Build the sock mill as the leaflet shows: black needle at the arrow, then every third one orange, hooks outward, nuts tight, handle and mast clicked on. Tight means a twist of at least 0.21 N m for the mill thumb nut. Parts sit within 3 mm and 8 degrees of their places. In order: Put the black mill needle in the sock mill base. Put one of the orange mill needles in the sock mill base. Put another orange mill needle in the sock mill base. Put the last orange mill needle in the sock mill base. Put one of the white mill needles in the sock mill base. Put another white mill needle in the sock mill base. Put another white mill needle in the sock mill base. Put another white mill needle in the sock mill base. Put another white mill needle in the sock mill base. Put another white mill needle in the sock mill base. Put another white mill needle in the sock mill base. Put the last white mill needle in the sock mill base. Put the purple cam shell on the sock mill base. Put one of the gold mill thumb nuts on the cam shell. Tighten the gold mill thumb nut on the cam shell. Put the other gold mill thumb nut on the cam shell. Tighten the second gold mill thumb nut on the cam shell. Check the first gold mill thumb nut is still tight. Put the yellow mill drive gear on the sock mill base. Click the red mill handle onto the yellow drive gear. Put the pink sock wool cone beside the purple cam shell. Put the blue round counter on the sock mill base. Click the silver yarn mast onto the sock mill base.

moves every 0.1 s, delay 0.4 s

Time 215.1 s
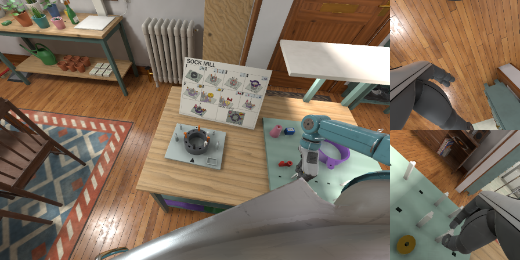C554 R607664317501600501485501401006t515531624i515562626m506543574e616575286 L439696133516524404518404478096t515512623i521394624m504394625e445591162 E479554

Rt501508497i501491496m500500498
Rt501513495i502487494m500500497
Rm500500497
Rt501514496i502487496m500500497
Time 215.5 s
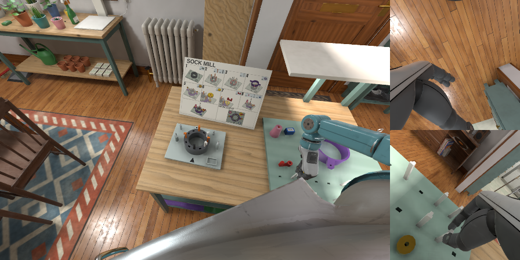C554 R607663317501600501485501401002t515534625i516558627m506543574e616575286 L439696133516524404518404478096t515512623i521394624m504394625e446591162 E479554

Rm500500497
Rm500500497
hold
Ri502486495m500500497
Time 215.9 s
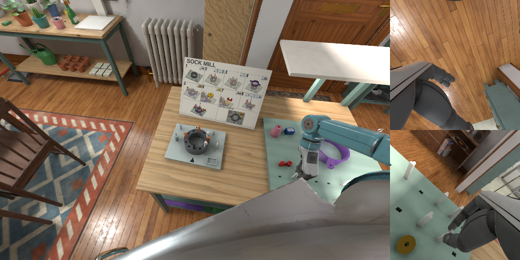C554 R607664317501600501485501401001t515534624i516557625m506543571e616575286 L439696133516524404518404478096t515512623i521394624m504394625e445591162 E479554

R500498501
R500489500
R499479500m500500497
R492475504500501500500
R482476510500505500500
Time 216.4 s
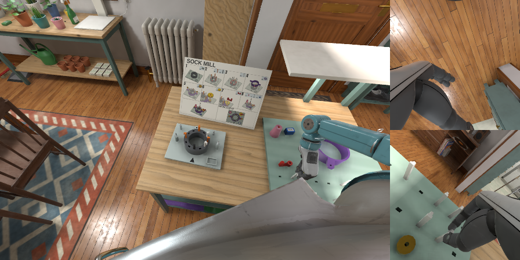C554 R607664317501600501485501401001t515535624i516557626m506543568e616575286 L439696133516524404518404478096t515512623i521394624m504394625e445591162 E479554

R468478517500513500500m500501499
R457481523500521500500
R454484525500526500500
R457488523499530501500
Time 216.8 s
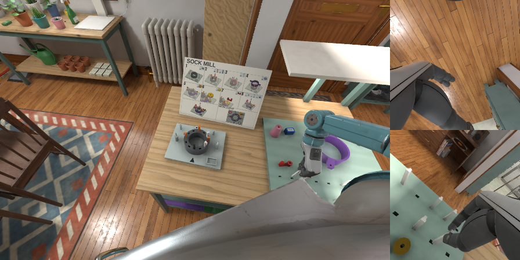C554 R605656318501600501485501401001t515534624i516557626m507544564e619570286 L439696133516524404518404478096t515512623i521394624m504394625e445591162 E479554

R461490521500532501500
R463492520500532501500
R464493519500531501500
R464493519500531501500
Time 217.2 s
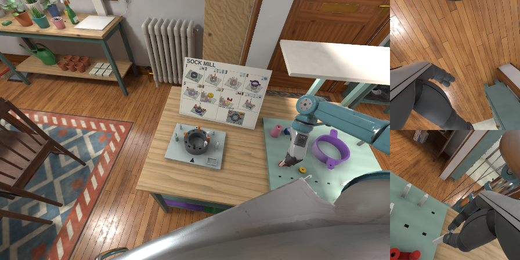C554 R589648326502600501459502409001t515534624i516557626m507545563e616573290 L439696133516524404518404479096t515512623i521394624m504394625e445591162 E479554

R465494519500532501500
R465494519501532501500
R466494518501532501500
R465494518501532501500
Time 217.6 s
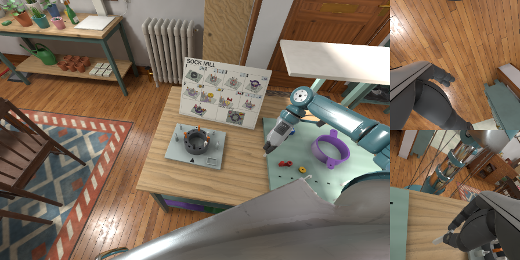C554 R572644335501600500422500438001t515534624i516557626m507545563e612577291 L439696133516524404518404478096t515512623i521394624m504394625e445591162 E479554

R465494519501532501500
R465494519501531501500
R465494519501531501500
R465495519501532501500
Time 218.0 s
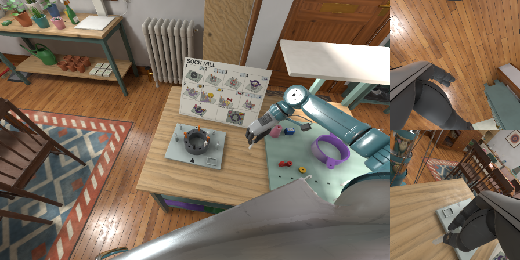C554 R557641343500600500402500480001t515534624i516557626m507545563e610581289 L439696133516524404518404478096t515512623i521394624m504394625e445591162 E479554

R464495518501532500500
R464495518501532500500
R463495520502532500500
R461496521502532500500
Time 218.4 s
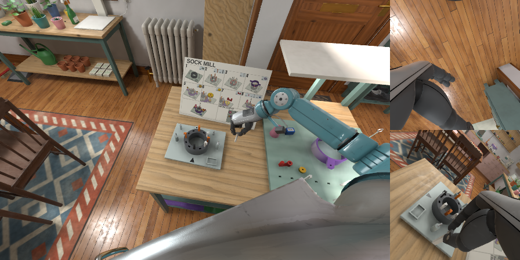C554 R542638351499600500404499527001t515534624i516557626m507545563e606586289 L439696133516524404518404478096t515512623i521394624m504394625e445591162 E479554

R457497523502531500500
R454498525501530500500
R452502526501524500500
R455508524501517499500
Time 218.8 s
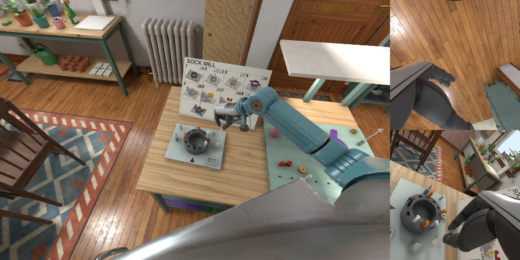C554 R526636359499600501427498568001t515534624i516557626m507545563e593595290 L439696133516524404518404478096t515512623i521394624m504394625e445591162 E479554

R470517515501510499500
R487526506
R498529501501501499500
R500525500e500501498
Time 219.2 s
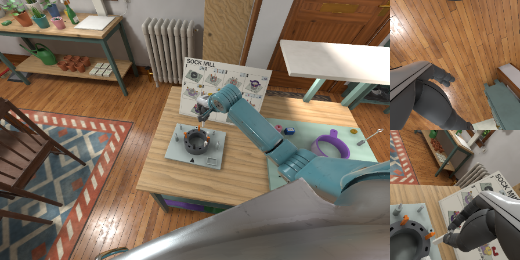C554 R507635370498600502461497592001t515534624i516557626m507545563e567602295 L439696133516524404518404478096t515512623i521394624m504394625e445591162 E479554

R500515500e503500500
hold
hold
hold
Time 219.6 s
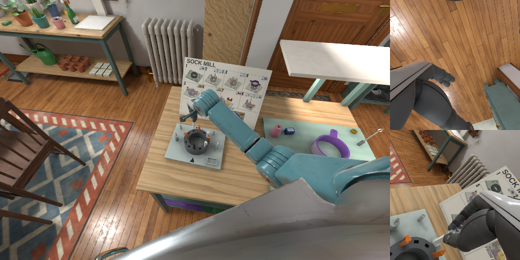C554 R499645374499600503470497595001t515534624i516557626m507545563e556602296 L439696133516524404518404478096t515512623i521394624m504394625e446591162 E479554

R500501500
R500503501498501502500
R500504501497502503500
R500503500
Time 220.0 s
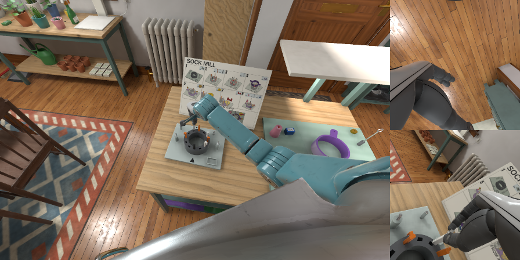C554 R499648374499600503470497595001t515534624i516557626m507545563e557602296 L439696133516524404518404478096t515512623i521394624m504394625e445591162 E479554

R500503500t503514496
R500503500
R500503500
R500504500
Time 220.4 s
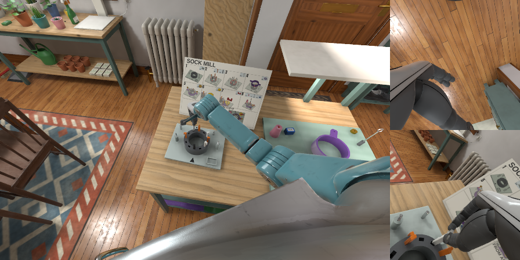C554 R499650374497600501471498596001t515534624i516557626m507545563e557602296 L439696133516524404518404479096t515512623i521394624m504394625e445591162 E479554

R500504500
R500505500
R500506500
R500506500
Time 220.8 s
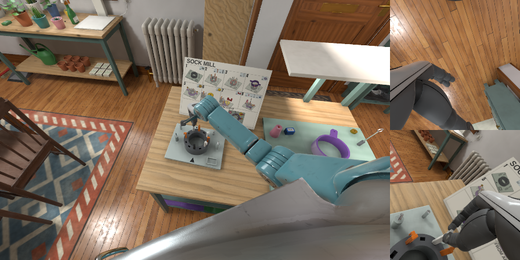C554 R499651374497600501471498596001t516535625i516557626m507545563e556602296 L439696133516524404518404478096t515512623i521394624m504394625e445591162 E479554

R500505500
R500506500
R500506500
R500506500t501513496e502498503
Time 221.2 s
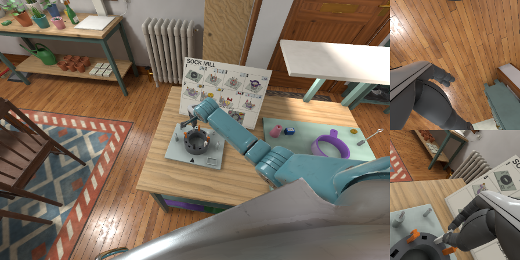C554 R499653374497600501471498596001t516535625i516557626m507545563e556602296 L439696133516524404518404478096t515512623i521394624m504394625e445591162 E479554

R500505500e504497504
R500505500e504497504
R500504500e502499503
Re501500502
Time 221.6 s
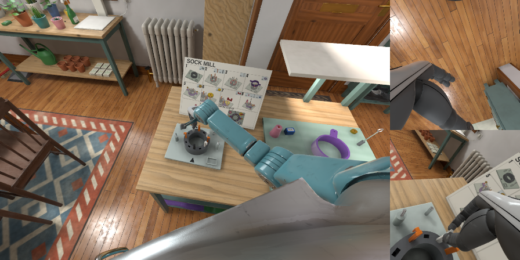C554 R498656374497600501471498596001t516535625i516557626m507545563e555602296 L439696133516524404518404478096t515512623i521394624m504394625e445591162 E479554

hold
hold
hold
hold
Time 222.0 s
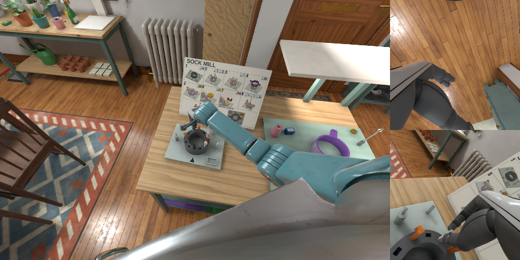C554 R498658374497600501471498596001t516535625i516557626m507545563e557601297 L439697133516524404518404478096t515512623i521394624m504394625e445591162 E479554

hold
R500501500
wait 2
Rt500507498i501493498
Rt500499500i500499500
Ri500501500
Rt500498500i500501500
Rt500498500i500502500
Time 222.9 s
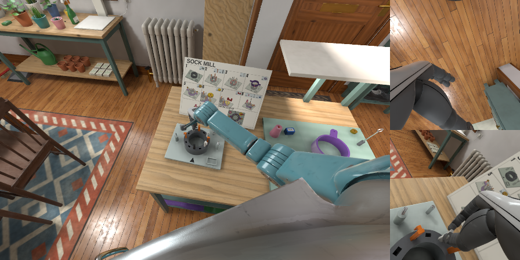C554 R499657374497600501471498596001t516535625i516557626m507545563e557601298 L439696133516524404518404478096t515512623i521394624m504394625e445591162 E479554

Rt500498500i499503500
R500500500t500493500i499509499m500500502
Ri499510499m500499507
Ri500507499m500500505
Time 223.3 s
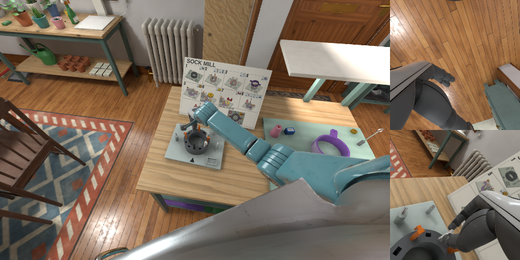C554 R499658374497600501471498596004t515532625i516558626m507545563e557601298 L439696133516524404518404478096t515512623i521394624m504394625e445591162 E479554

Ri500503500m500500503
Rm500499504
Rm500499505
hold
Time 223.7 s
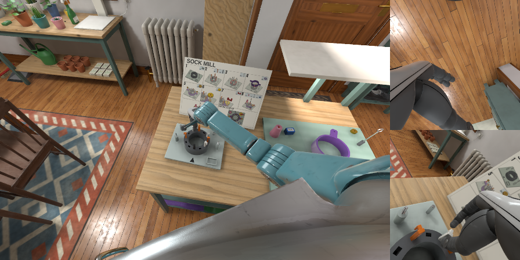C554 R499658374497600501471498596014t515526625i515567625m507544567e557601298 L439696133516524404518404478096t515512623i521394624m504394625e445591162 E479554

hold
R500489500m499501501
R501477499
R504464498500498500500
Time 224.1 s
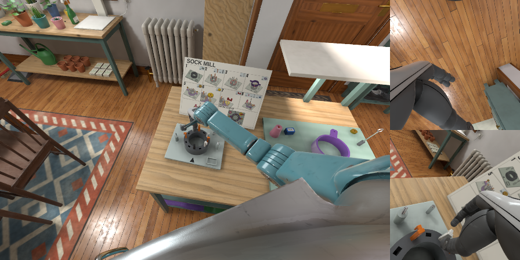C554 R499658374497600501471498596016t515525625i515569625m507543572e557601298 L439696133516524404518404478096t515512623i521394624m504394625e445591162 E479554

R509455496500495500500m500500501
R520450492500491499500
R529451488499486499500
R537456484499479500500
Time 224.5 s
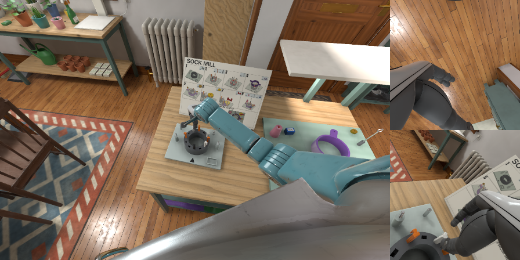C554 R499651374497600501471498596016t515525625i515568625m506544574e558601298 L439696133516524404518404479096t515512623i521394624m504394625e446591162 E479554

R542461482499474500500
R545467479499470499500
R545472476499469499500
R544477474499468500500
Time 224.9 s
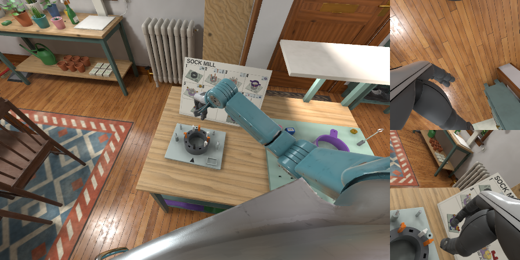C554 R508630370497600501456498590016t515525625i515569625m506543574e570599299 L439696133516524404518404479096t515512623i521394624m504394625e446591162 E479554

R543482473499468500500
R543488471499468500500
R543492470499468500500
R543496469499468500500
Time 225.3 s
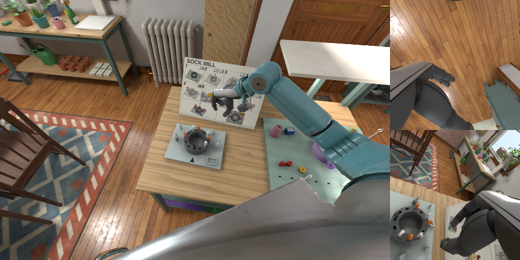C554 R527617360499600500422499563016t515525625i515569625m506543574e595588299 L439696133516524404518404479096t515512623i521394624m504394625e445591162 E479554

R543499469499469500500
R544503471499469500500e517483484
R545507473499468499500
R545511475499468499500
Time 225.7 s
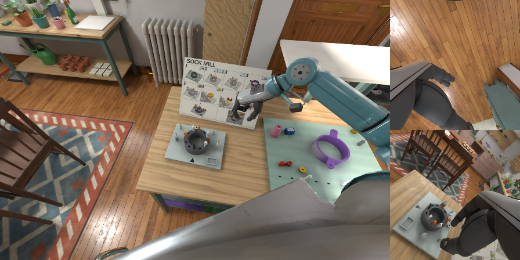C554 R546612348499600499402499520016t515525625i515569625m506543574e613575292 L439696133516524404518404478096t515512623i521394624m504394625e445591162 E479554

R546513476500468500500
R546516478500468500500
R546519480499469499500
R546521482499469499500
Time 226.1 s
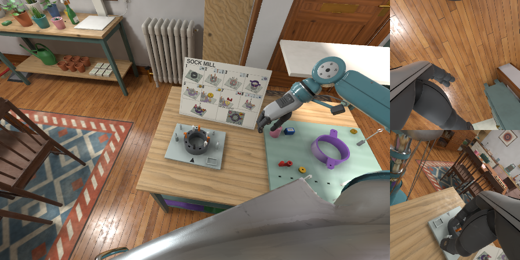C554 R563616333500600499403500474016t515525625i515569625m506543574e619569283 L437698131515524404518404479096t515512623i521394624m504394625e443593160 E479554

R546523483500468499500
R547527483500468499500e505483504
R549531483500469499500e504485505
R548535484500473500500e501497501
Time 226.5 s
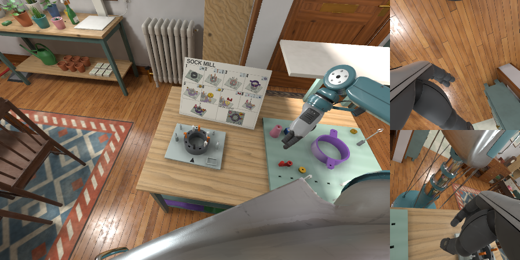C554 R584622327500600499425500434016t515525625i515569625m506543574e624564282 L439696133516524404518404478096t515512623i521394624m504394625e445591162 E479554

R543538486500477500500
R534540488500483499500
R524538492500489499500
R514534495500494499500
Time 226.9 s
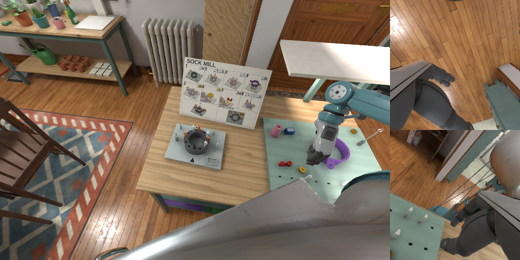C554 R604634320500600500462500407016t515525625i515569625m506543574e626559282 L439696133516524404518404479096t515512623i521394624m504394625e446591162 E479554

R507527498501497499500
R502515499
R500505500
hold
